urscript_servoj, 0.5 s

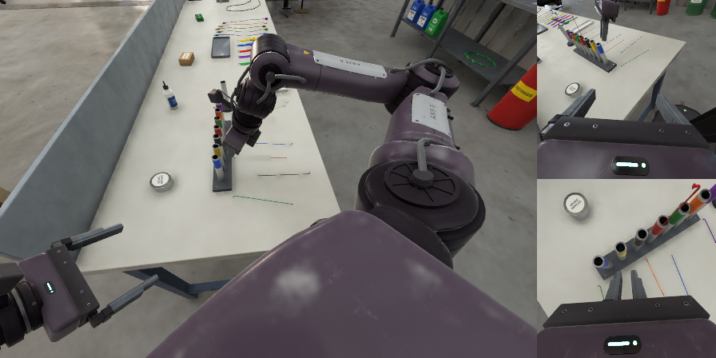R joints 76 76 -67 122 -77 -10 -71, 478 -280 119, 40 12 -91, 41 -91 6, 16. L joints 24 58 -19 138 -65 8 -127, 358 44 168, 12 -82 -56, -97 1 -23, 110. Torso joints 708. Camera 107 -53 550, 42 -42 -80, -71 -71 0
servoj([1.3200, 1.3211, -1.1754, 2.1332, -1.3497, -0.1773, -1.2350]) # right
rq_move(219) # right
servoj([0.4164, 1.0117, -0.3232, 2.4083, -1.1352, 0.1345, -2.2193]) # left
rq_move(0) # left
set_torso([0.708])

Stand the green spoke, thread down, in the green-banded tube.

servoj([1.5607, 1.1039, -1.5980, 2.1169, -1.4636, -0.0853, -1.1424]) # right
servoj([0.4126, 1.0127, -0.3226, 2.4097, -1.1339, 0.1329, -2.2209]) # left
